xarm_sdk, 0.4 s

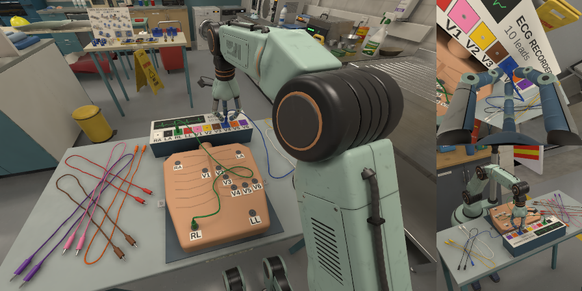R 564 50 126, 2 -7 -100, 38 -92 7, 24, tips 0 -20 147, 17 9 146, -17 9 146. Base. Head -13 46. Camera 80 192 484, 68 -16 -72, -22 -97 0
arm.set_servo_cartesian([564.3, 50.1, 125.9, 175.9, 0.2, 22.6])
arm.set_gripper_position(141)
arm.move_thumb(0.0, -20.2, 146.6)
arm.move_index(17.0, 9.2, 146.3)
arm.move_middle(-17.4, 9.4, 146.4)
base.move(0.0, 0.0, 0.0)
head.move(-12.9, 45.8)

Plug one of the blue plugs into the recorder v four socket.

arm.set_servo_cartesian([565.1, 49.1, 127.5, 180.0, 0.0, 22.6])
arm.move_index(16.9, 8.8, 146.3)
arm.move_middle(-17.3, 9.0, 146.4)
base.move(0.0, 0.1, 0.0)
head.move(-12.8, 45.8)
